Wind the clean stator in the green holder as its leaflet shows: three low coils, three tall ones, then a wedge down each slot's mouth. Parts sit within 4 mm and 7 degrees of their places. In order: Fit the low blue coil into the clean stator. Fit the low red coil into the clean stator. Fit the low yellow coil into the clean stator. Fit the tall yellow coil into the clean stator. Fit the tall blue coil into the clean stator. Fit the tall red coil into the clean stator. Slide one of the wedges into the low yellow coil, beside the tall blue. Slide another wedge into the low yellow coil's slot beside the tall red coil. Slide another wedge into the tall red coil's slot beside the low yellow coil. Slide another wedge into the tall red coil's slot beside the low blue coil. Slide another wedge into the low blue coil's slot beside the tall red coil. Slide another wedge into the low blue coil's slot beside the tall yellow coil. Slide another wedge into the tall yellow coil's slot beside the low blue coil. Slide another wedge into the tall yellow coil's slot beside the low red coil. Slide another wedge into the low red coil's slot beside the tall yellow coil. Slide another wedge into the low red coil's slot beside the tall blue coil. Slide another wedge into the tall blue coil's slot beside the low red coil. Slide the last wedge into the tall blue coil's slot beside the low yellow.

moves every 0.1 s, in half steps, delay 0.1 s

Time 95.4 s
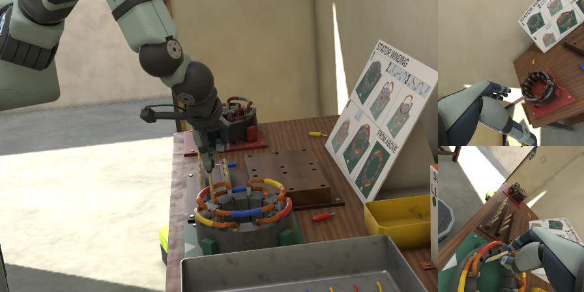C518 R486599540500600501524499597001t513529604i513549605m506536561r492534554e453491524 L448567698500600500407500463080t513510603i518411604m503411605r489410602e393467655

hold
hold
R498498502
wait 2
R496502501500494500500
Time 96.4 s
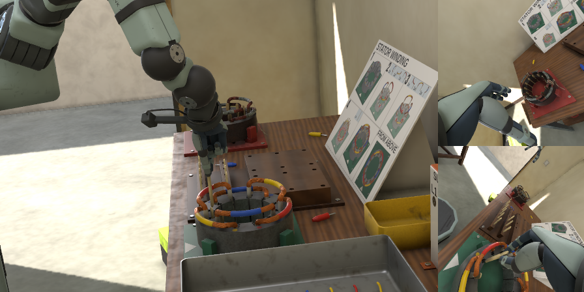C518 R485601540500600501518499598001t513529604i513549605m506536561r492534554e454493524 L447567698500600500407500463080t513510603i518411604m503411605r489410602e393467655

R496502501
R496502501
R496504501i500498500
R498506502t501502500
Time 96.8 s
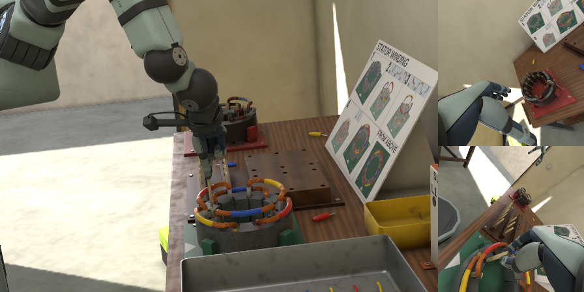C518 R485602541499600501515499599001t512529605i513549605m506536561r492534554e455494524 L447567698500600500407500463080t513510603i518411604m503411605r489410602e393467655

R500508504
R500508502
R498508500
hold
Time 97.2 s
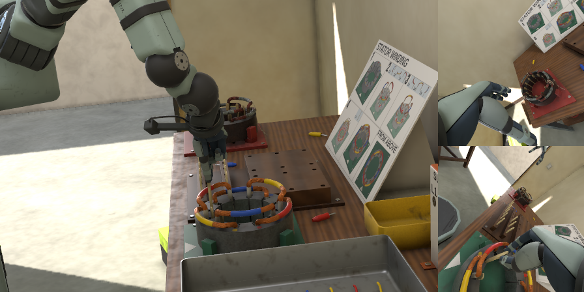C518 R485604541499600501515499599001t513529605i513549606m506536561r492534554e456496523 L447567698500600500407500463080t513510603i518411604m503411605r489410602e393467655

hold
hold
R498506502
R498514502502500500500
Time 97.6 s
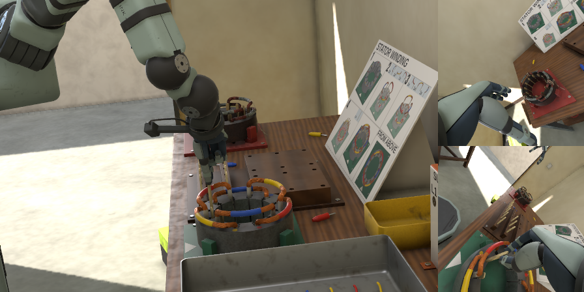C518 R485605541499600501515499599001t513529605i513549606m506536561r492534554e457496523 L447567698500600500407500463080t513510603i518411604m503411605r489410602e393467655

R498526500
R498536500502500502500
R498540500
R498538500
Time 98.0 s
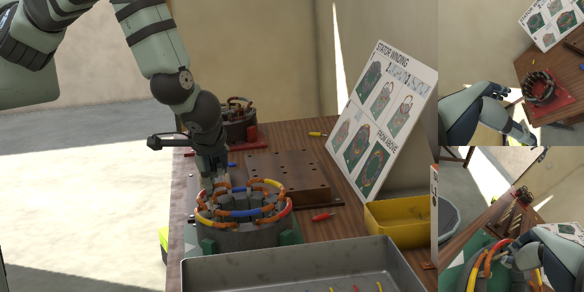C518 R485611541498600502515498599001t513529605i513549606m506536561r492534554e459501521 L447567698500600500407500463080t513510603i518411604m503411605r489410602e393467655

R496528501
R496518501t499501499
R498508502
hold
